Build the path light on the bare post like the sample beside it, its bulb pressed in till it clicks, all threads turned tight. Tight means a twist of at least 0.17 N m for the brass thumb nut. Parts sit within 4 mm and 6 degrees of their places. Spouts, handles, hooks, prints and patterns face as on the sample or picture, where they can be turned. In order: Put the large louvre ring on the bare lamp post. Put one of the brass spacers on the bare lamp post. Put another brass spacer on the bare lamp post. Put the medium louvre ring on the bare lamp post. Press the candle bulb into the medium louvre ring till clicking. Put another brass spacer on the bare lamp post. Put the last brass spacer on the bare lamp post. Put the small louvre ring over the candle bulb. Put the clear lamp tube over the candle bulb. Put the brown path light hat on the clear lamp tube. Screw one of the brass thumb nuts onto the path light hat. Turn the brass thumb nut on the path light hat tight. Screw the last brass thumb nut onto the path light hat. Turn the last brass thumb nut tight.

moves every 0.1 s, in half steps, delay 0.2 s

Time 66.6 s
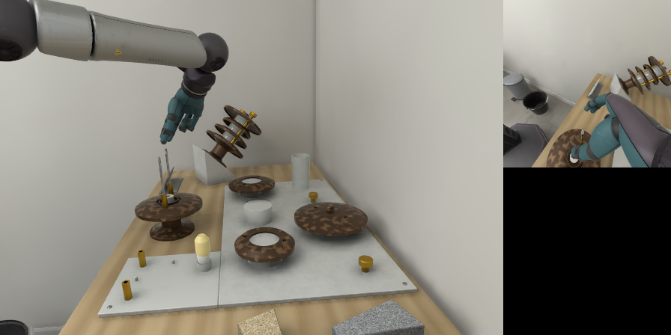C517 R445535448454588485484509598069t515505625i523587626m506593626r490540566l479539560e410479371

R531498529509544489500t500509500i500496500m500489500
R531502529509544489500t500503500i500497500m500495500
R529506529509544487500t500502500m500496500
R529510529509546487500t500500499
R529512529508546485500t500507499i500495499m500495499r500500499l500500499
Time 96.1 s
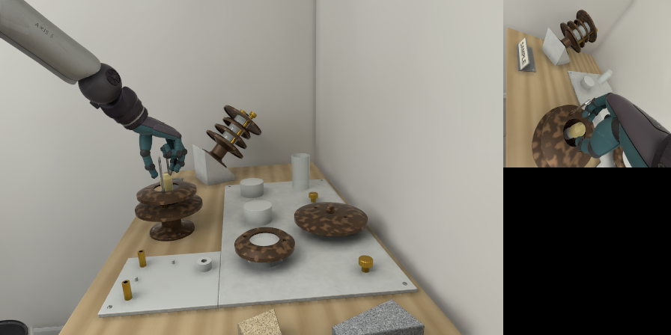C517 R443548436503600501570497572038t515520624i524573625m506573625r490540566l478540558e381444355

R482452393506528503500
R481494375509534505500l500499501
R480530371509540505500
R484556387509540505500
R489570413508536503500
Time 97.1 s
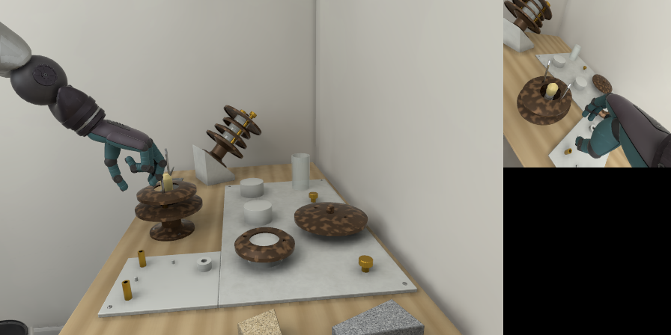C517 R438552402501599511593495537038t515520624i524573625m506574625r490540566l478539560e365434358

R496586462504524500500
R494586466504522500500
R495572474502518498500
R494550485
R495526492
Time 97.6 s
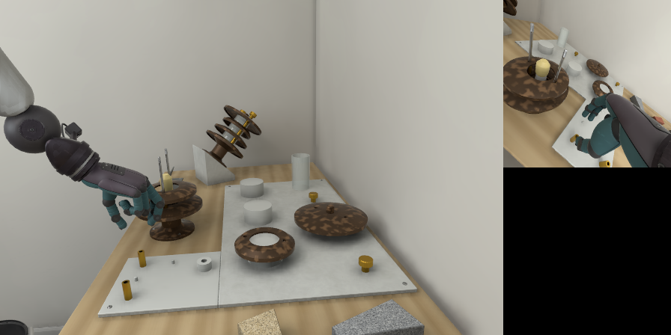C517 R438570395503599515598494521038t515520624i524573625m506574625r490540566l478539560e379440370

hold
hold
hold
hold
hold
hold
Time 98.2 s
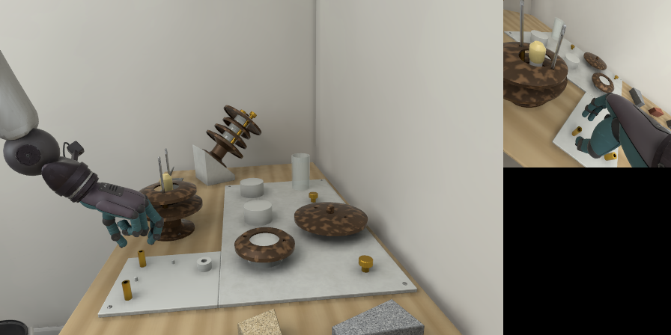C517 R437575394504599514598493518038t515520624i524573625m506574625r490540566l478539560e382442372

R500508498t500505500i500495500m500495500
R502518500
R502532500502500502500t500505500i500495500m500495500
R502536500t500505500i500495500m500495500
R498536498t500504500i500495500m500495500
R498528498t500504500i500495500m500495500
R498516498t500505500i500495500m500495500
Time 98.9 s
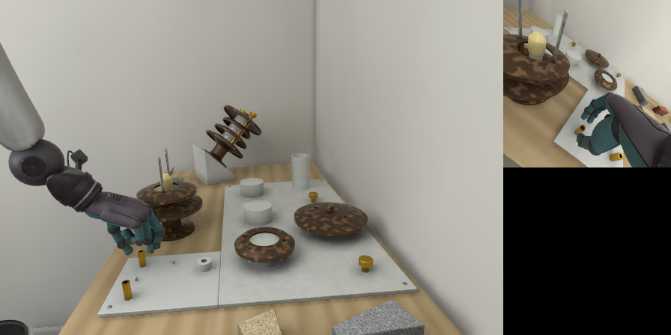C517 R438581394503599515598494518023t515528625i524565625m506566625r490540566l478539560e388447372

R498506498i500495500m500495500
Rt500505500i500495500m500495500
Rt499505500i500495500m500495500
Rt499505500i500494500m500495500
Rt500505500i500494500m500495500
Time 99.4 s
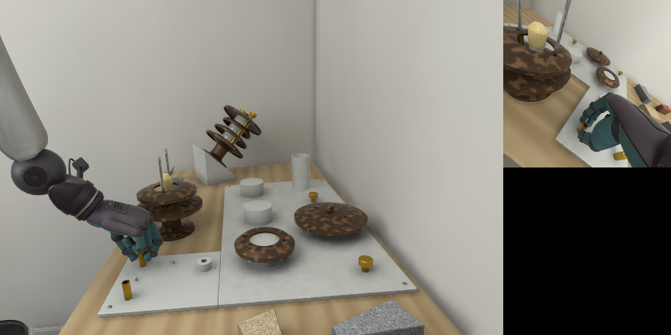C517 R438583394503599515598494518009t515534625i524558626m506558625r490540566l478539560e390449372

Rt500502499i500498499m500499499
Rt501506498i499497499m500498499r500500499l500500499
Rt501511496i498496498m500497498r500500497l501500497
Rt501513496i498494498m500495498
Rr500500497l501501497
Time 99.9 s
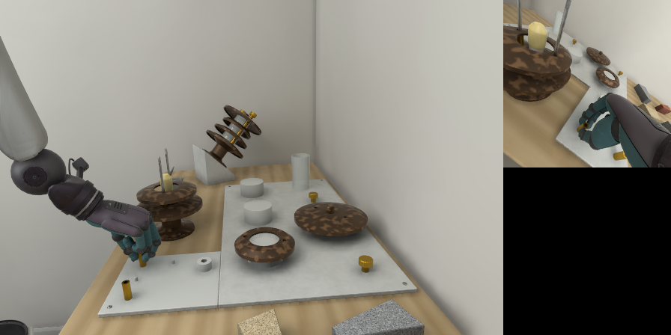C517 R438583394503599515598494518004t515536624i524556626m506556625r490540565l479539559e390449372

Ri499493497r500500497l501501497
Rr500500497
R498496500t501510496r500500497l500500498
R498484500r500500497l500500498
R498468500
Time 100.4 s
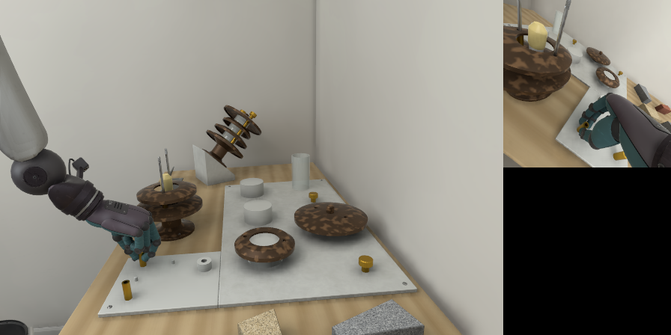C517 R438583394503599515598494518003t515537624i524555625m506555625r490540561l479540555e390449372

R498448500i498494498r500501497l500501498
R498434504
R500414520498502498500
R504400536498504498500
R506386552498506498500t500510497r499501499l500501499
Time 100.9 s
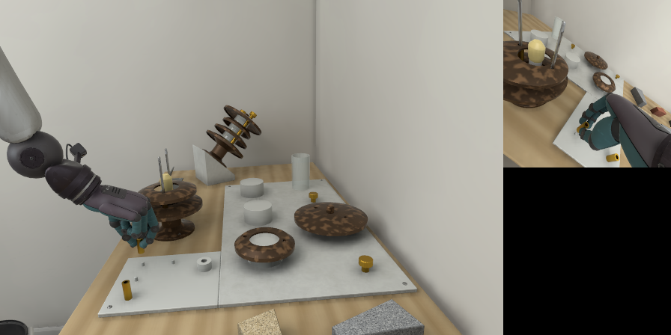C517 R438572395504599515598494518003t515537624i524556626m506555625r490541557l479541552e380441372

R506380558498508500500
R507376562498508500500
R507376564498508500500r500502499
R507378568498508498500
R510384573498508498500e416482543
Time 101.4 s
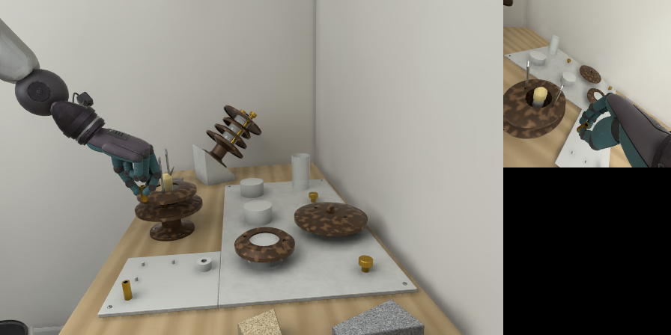C517 R440547407505599513599494512003t515537624i524556626m506555625r490542556l478542551e358429379

R511410581498508498500
R511442581498508500500
R509482563498506500500
R504510540498504500500
R501516514
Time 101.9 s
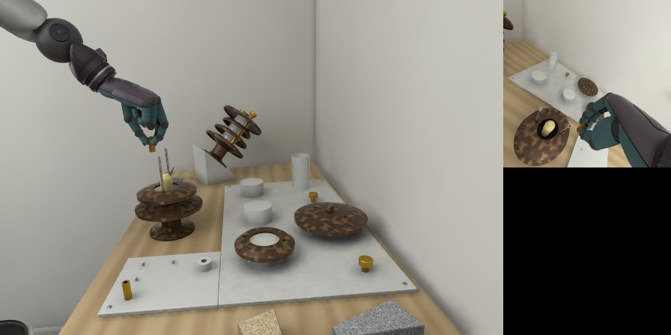C517 R443530424506599511600493507003t515537624i524556626m506555625r490543556l478542551e346427389

R498512504
R498502498
hold
hold
hold
hold
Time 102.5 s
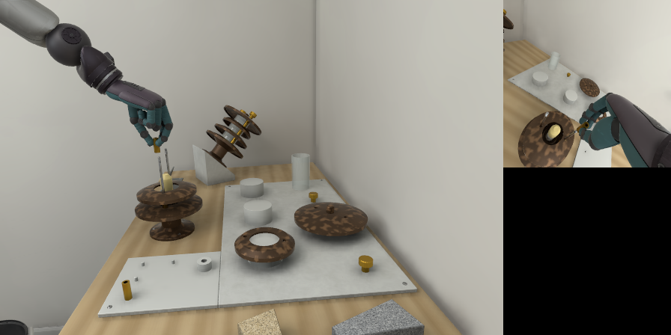C517 R443533426506599510600493506003t515537624i524556626m506555625r490543556l478542551e347428393

hold
R498502498500500496500
R498506500499500494500
R498508500497500494500
R498508500497500494500
R498508500
R498512498
R498514498
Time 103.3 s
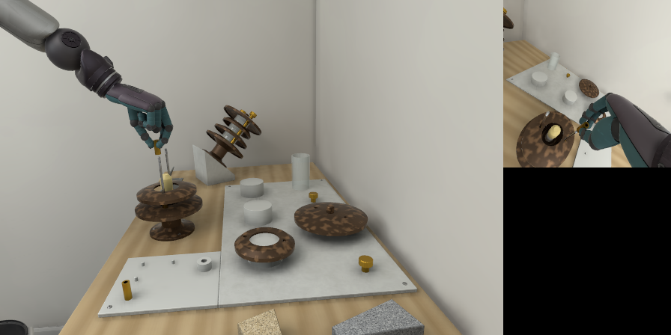C517 R443534426509599509599490506003t515537624i524556626m506555625r490543556l478542551e346429397

R500514496
R498508498t499510497i499494498m499495497
hold
hold
hold
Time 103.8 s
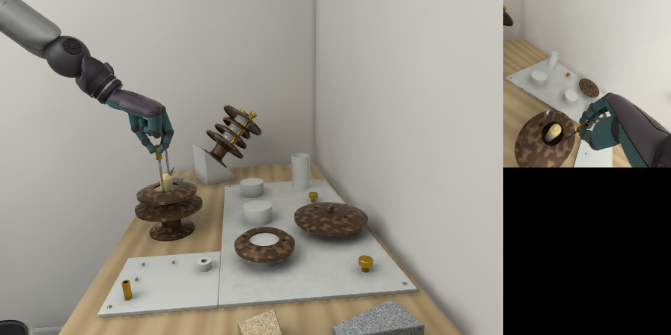C517 R443537426510599509599490506003t515537624i524555626m506555625r490543556l478542551e347430399

R498514498t500506499i499496499m501497499
R498530498
R498554498t500507498
R498566500
R498574498
